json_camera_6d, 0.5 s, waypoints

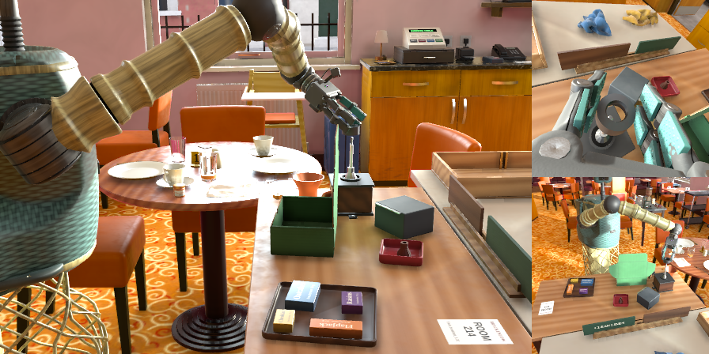R 238 -157 1709, 67 67 -33, -62 25 -74, 46. Base. Camera 1408, -2 -96 -29
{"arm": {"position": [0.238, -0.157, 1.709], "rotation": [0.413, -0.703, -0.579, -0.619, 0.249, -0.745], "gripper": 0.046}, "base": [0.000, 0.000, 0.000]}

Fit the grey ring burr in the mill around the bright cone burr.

{"arm": {"position": [0.241, -0.089, 1.730], "rotation": [0.413, -0.703, -0.579, -0.619, 0.250, -0.745], "gripper": 0.038}, "base": [0.000, 0.000, 0.000]}
